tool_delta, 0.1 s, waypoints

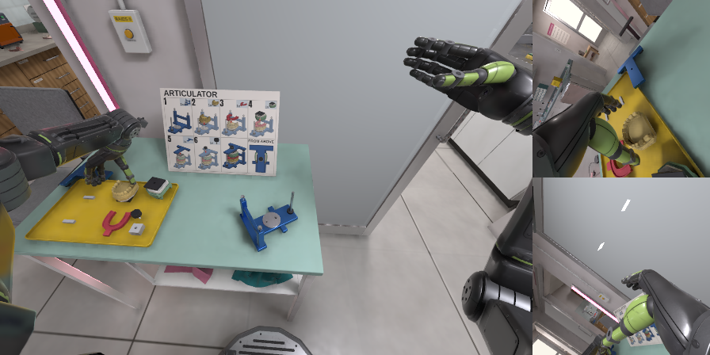R 257 107 353, -98 -10 16, 17 -12 98, 96, tips 15 -12 123, 21 106 124, 4 106 125, -13 107 122, -28 104 102. L -490 491 453, -3 97 -25, 100 1 -8, 92, tips 15 7 124, 21 -100 125, 4 -100 125, -12 -101 122, -28 -100 105. Base. Camera 568, 0 73 69, 100 0 0

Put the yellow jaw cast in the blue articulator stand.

R500500499500500500500 L511506523500501500499t500500500i500500500m500500500r500500500l500500500 B500500500
